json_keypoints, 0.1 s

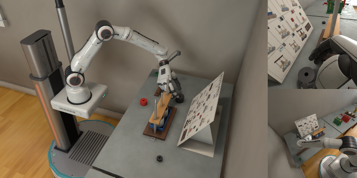R 685 224 72, 56 -1 -83, -1 -100 0, 71, tips 21 21 176, 33 113 178, 9 113 178, -14 57 93, -31 56 84. Base. Camera 914 -966 1055, -32 71 -62, 92 38 -4
{"arm": {"points": [617.7, 224.5, 171.6, 685.7, 269.1, 72.3, 685.0, 178.2, 72.6], "thumb": [21.1, 20.5, 176.4], "index": [33.4, 112.8, 177.8], "middle": [8.8, 112.7, 177.9], "ring": [-13.9, 57.2, 93.3], "little": [-30.6, 55.5, 84.2]}, "base": [0.0, 0.0, 0.000]}

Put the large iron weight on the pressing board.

{"arm": {"points": [622.7, 225.0, 157.5, 690.5, 267.9, 58.2, 689.9, 180.6, 58.4], "thumb": [21.1, 23.5, 176.4], "index": [33.4, 109.8, 177.8], "middle": [8.8, 109.7, 177.9], "ring": [-13.9, 57.3, 93.1], "little": [-30.1, 55.6, 84.1]}, "base": [0.1, 0.2, 0.000]}
